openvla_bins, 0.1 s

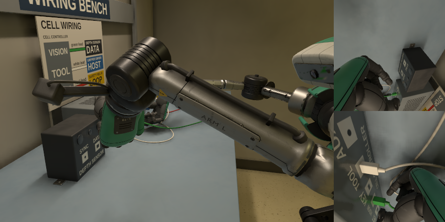R -111 24 950, -79 22 -58, 7 96 28, 18, tips 15 24 124, 15 70 125, 6 43 74, -10 40 65, -22 39 59. L -130 8 487, -46 -23 86, -5 -96 -28, 15, tips 15 -25 124, 15 -69 126, 7 -43 74, -10 -40 66, -22 -39 60. Base. Camera 370, 0 -95 -30

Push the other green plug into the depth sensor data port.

140 117 127 141 115 123 44 128 128 128 128 128 128 128 128 128 128 128 128 128 128 128 128 128 128 128 128 128 42 128 128 128 128 128 128 128 128 128 128 128 128 128 128 128 128 128 128
